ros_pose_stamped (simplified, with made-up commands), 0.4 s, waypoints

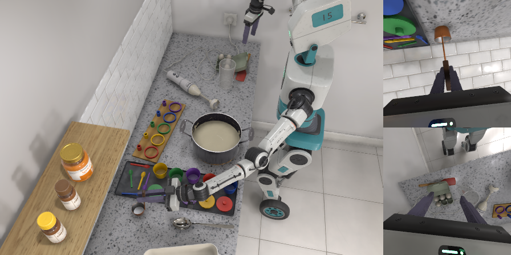R 372 -215 1195, 7 -2 -100, 32 95 0, 85. L 618 802 1048, 94 25 -24, -25 97 0, 15. Base. Camera 211 1375 2320, 19 -60 -77, -96 -29 -1
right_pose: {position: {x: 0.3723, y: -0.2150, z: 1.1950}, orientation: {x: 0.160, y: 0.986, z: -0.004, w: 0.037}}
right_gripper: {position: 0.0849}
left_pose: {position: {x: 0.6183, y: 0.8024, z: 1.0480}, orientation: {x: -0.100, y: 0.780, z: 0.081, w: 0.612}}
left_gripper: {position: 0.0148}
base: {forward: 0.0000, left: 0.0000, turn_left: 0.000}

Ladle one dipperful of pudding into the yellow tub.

left_pose: {position: {x: 0.6186, y: 0.8024, z: 1.0726}, orientation: {x: -0.100, y: 0.780, z: 0.081, w: 0.612}}
left_gripper: {position: 0.0000}
